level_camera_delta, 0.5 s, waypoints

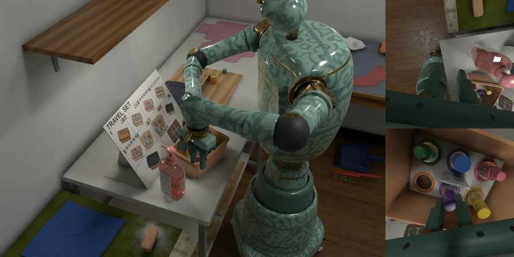R -9 1035 1187, -1 100 0, -19 0 -98, 20. L 4 862 894, 1 100 0, -72 1 69, 28. Base. Camera 1898, -1 63 78, 100 2 0

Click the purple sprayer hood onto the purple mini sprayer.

R499507500500500500480 L499500500500500500500 B500500500
